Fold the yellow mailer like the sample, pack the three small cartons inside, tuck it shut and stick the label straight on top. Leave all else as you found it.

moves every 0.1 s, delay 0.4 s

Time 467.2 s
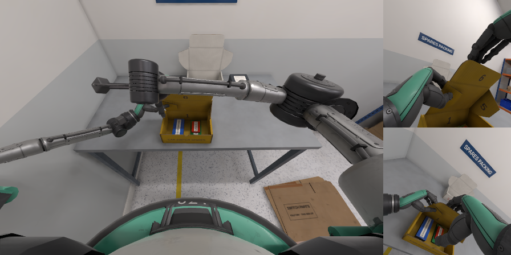C553 R473578333501598520501480598083t515498624i521596625m504596625r488596622l472596606e558549303 L472598354594527521502557418000t515462623i521446625m506447623r487449620l473449608e383560267 E500552

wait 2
R501503497 L501501501497500501500
R501505494 L501501501493500501500
R501508491503499500500 L501501501487501501500
R501510489505499500500 L500501502483501501500
R501510489506500500500i500499500 L501501502483500502500t504463480i498522487r502508496l501501500
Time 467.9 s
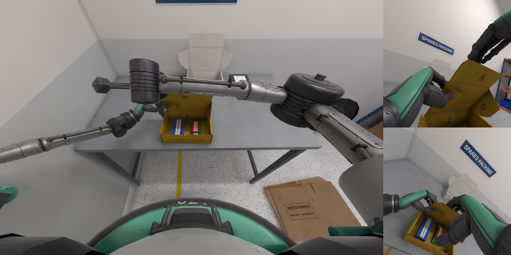C553 R474578333501598520501480598083t515498624i521596625m504596625r488596622l472596606e558549303 L472598354594527521502557418000t515462623i521446625m506447623r487449620l473449608e383560267 E500552

R500510491505500500500i500498500m499498500 L501501502484500501500t505462480i499520489r502508496
R500509493504500500500i500497500 L500501502485500500500
R500510493504500500500 L500500503486500500500t507459478i499516491r501508496
R500515491506500500500i500496501m500497500 Lt508458478i499514493m498508496l501505498
R500520489508500499500m500496500e496505499 L500501502495499499500t509457477i500512493
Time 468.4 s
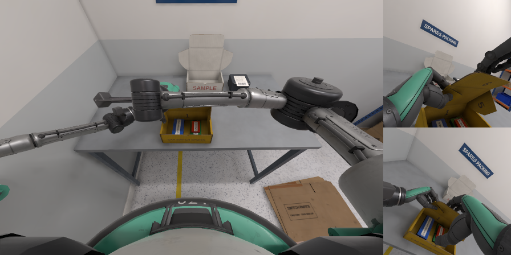C553 R474581329500596526500474596085t515498624i521598625m504598625r488597622l472596606e558551302 L472599354593533513499539408001t513465624i521450624m506448623r487446621l472447609e381556267 E500552

R500516492 Li499511494r501508496l501507498
R500508497502500500500i500495501 Lt510458478
Rm500495500 Lt511457477i499510495
Rm500495501 Lt511456477
Ri501494501 Li498509495r500507496l500507498
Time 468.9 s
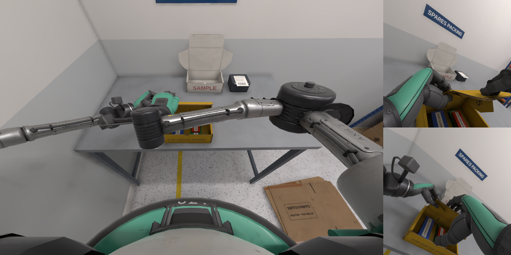C553 R474587325501593537500463593085t515498624i521598625m504598625r488597622l472596606e557553302 L472599354593537507497524403001t511467625i521454623m504449623r488445621l473444610e381551268 E500552

Rm500495501
hold
Ri500495501m500495500
Lt512457477i502508496l499508497
hold
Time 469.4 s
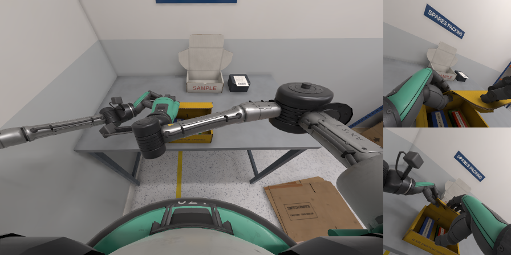C553 R474588325500592540500460592084t515498624i521597625m504597625r488597622l472596606e557553302 L472599354593536507498524403002t512468625i518454622m503448623r489445621l473444610e381551268 E500552

Lt512456476m502508495
hold
Li498507497l498508498
R499503499 Lt512456476m500507496
R499512497503500500500 L501500501497499499500
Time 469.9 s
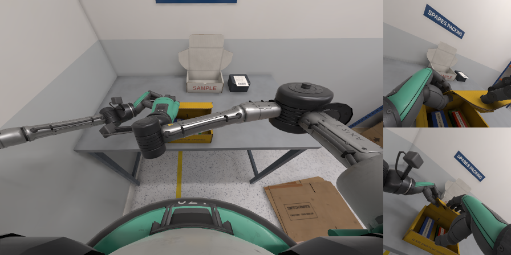C553 R474588325501592540500460592083t515498624i521596626m504596625r488597622l472596606e557553302 L472599354593537507497524403001t512468625i521454622m503449623r488445620l473444610e381551268 E500552

R499522495507500500500i500496500
R500527496510500499500 L501501500i498507496l497507498
R500528499510500499500m500496500 L501501500499499499500
R500527503510500500500e493506498 L501501500502499499500t513455475
R500527506509500500500e493506498 L500501500505499499500i499507497
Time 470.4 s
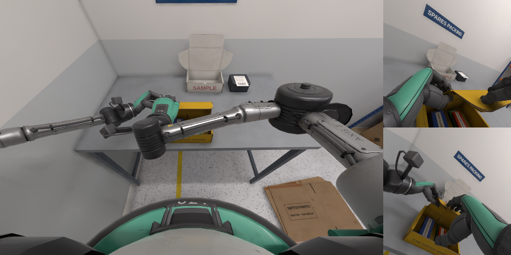C553 R474590325501591541501459591083t515498624i521596626m504596625r488597622l472596606e557554302 L472599354593537507497524403001t513468625i522454623m504449623r488445620l473444610e381551268 E500552

R500523509509500500500i500499500e494508497 L500501500506499498500t513456476
R500522510508500500500e498515494 L501501500507499499500t512457476i499509496
R500518512507499500500i500501500e501518492 L501501500506499499500i498511495r500506497
R500515511506499500500i500501500e503519492 L501501500505499499500t511459477i498512494
R501509508504500500500i500502500e502512494
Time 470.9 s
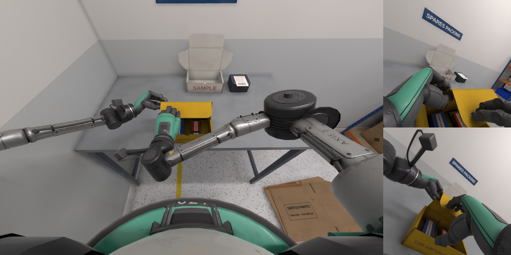C553 R474602325501582558501442582082t515498624i521593625m504597625r488596622l472596606e553558300 L472599354593536508497530405001t514466624i521452623m504448623r488445620l473445610e381553268 E500552

R501505504m500501500 L500502500t510461478i501515492m501509495r501506497l500503499
Rm500503500 L500502500499500500500
Rm500504500
Ri500499501
Rm500503500
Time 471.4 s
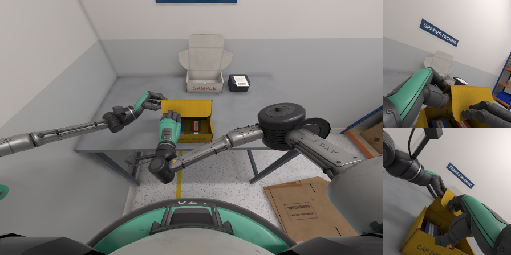C553 R474609330501573568500432573081t515498624i521596625m504592625r488596622l472596606e553566297 L472599354593534513498541409001t515464624i519448625m504447623r488446620l471448609e382556267 E500552

Rm500503500 Lt507461478i493516492r501505498l499503499
Ri501500500
hold
Lt507462479r500505498l500504498
hold
hold
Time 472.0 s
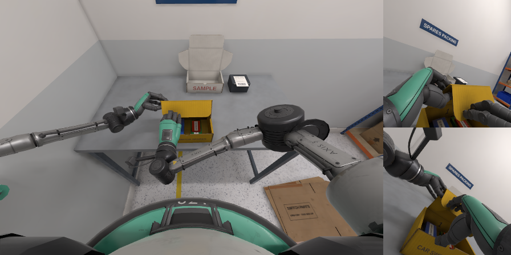C553 R474610330500573569500431573083t515498624i520596626m504596625r488596622l472596606e553566297 L472599354593534513498541409001t517464624i525449624m505447623r489446620l473448609e382556267 E500552

R504506499500498499500t500501500i501498500m500499500r500499500e508506497 L501503495505500500500l502505498
R507511495501496499500t500503500m500497500r500497500l500498501e515513494 L501507490512500500500
R507514494502496500500t500505500i500499500m500499500e513516491 L501509488515502502500
R504514495503498500500t500513501i499494501m500496500r500497500l500498501e506515491 L501510488515504504500
R503514496503500500500t500521500i499489501m500494500e501514491 L501511489516504505500
